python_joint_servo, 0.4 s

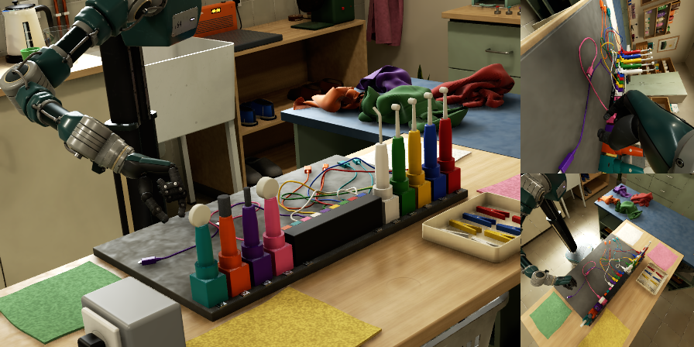R joints -39 54 39 85 109 -46 -112, 383 -590 96, 51 -36 -78, 63 77 6, 10, tips 15 29 124, 15 64 126, 6 43 74, -10 40 66, -21 39 60. Torso joints 783. Base. Camera 1215 -1863 710, -42 84 -34, 91 41 -8
arm.servo_j([-0.686, 0.939, 0.687, 1.484, 1.899, -0.797, -1.951])
arm.gripper.move(0.010)
arm.move_thumb(0.015, 0.029, 0.124)
arm.move_index(0.015, 0.064, 0.126)
arm.move_middle(0.006, 0.043, 0.074)
arm.move_ring(-0.010, 0.040, 0.066)
arm.move_little(-0.021, 0.039, 0.060)
torso.move(0.783)
base.move(0.000, 0.000, 0.000)

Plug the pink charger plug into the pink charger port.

arm.servo_j([-0.861, 0.972, 0.657, 1.711, 1.569, -0.475, -1.409])
arm.gripper.move(0.000)
arm.move_thumb(0.015, 0.038, 0.122)
arm.move_index(0.016, 0.054, 0.123)
arm.move_middle(0.006, 0.044, 0.073)
arm.move_ring(-0.010, 0.040, 0.065)
arm.move_little(-0.021, 0.039, 0.059)
